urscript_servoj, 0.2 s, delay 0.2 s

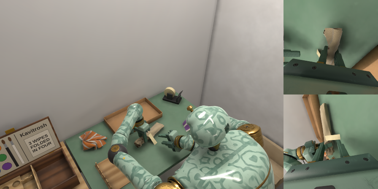R joints 75 27 -90 139 45 -126 38, 469 -36 69, 84 20 -50, -49 -11 -87, 40. L joints 95 10 -82 66 134 -120 20, 557 32 33, -25 -7 -97, 94 22 -26, 21. Torso joints 201. Base. Camera -163 510 1087, 64 -43 -64, -58 -81 -4
servoj([1.3083, 0.4630, -1.5661, 2.4251, 0.7933, -2.1984, 0.6667]) # right
rq_move(162) # right
servoj([1.6665, 0.1703, -1.4340, 1.1474, 2.3374, -2.0866, 0.3512]) # left
rq_move(207) # left
set_torso([0.201])
set_base([0.000, 0.000, 0.0000])

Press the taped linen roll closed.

servoj([1.3085, 0.4633, -1.5666, 2.4248, 0.7926, -2.1970, 0.6663]) # right
servoj([1.6784, 0.1079, -1.4397, 0.9484, 2.5510, -2.2118, 0.3144]) # left
rq_move(213) # left
set_base([0.000, 0.000, -0.0003])
